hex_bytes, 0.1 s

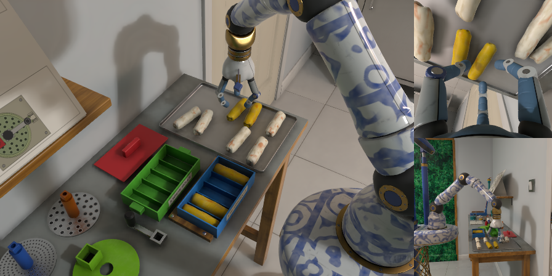R 80 702 834, 1 100 1, -83 0 56, 50, tips 0 -33 146, 29 16 147, -29 16 146. Base. Camera 754, -1 72 70, 100 1 0

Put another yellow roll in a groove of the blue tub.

800800823800800800A55800800800800800800800800800800800800
